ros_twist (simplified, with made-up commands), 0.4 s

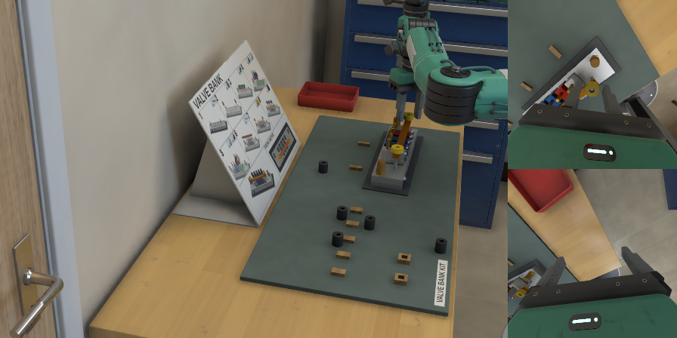R 704 -51 151, 0 0 -100, 0 -100 0, 110. L 579 212 97, 1 0 -100, -54 -84 -1, 40. Base. Camera -92 1880 837, 50 -74 -46, -82 -57 2

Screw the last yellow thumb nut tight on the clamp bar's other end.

right_twist: {linear: {x: 0.000, y: 0.000, z: 0.000}, angular: {x: 0.00, y: 0.00, z: 0.00}}
right_gripper: {position: 0.110}
left_twist: {linear: {x: 0.000, y: 0.000, z: 0.001}, angular: {x: -0.02, y: -0.01, z: 2.05}}
left_gripper: {position: 0.041}
cmd_vel: {linear: {x: 0.000, y: 0.000}, angular: {z: 0.000}}
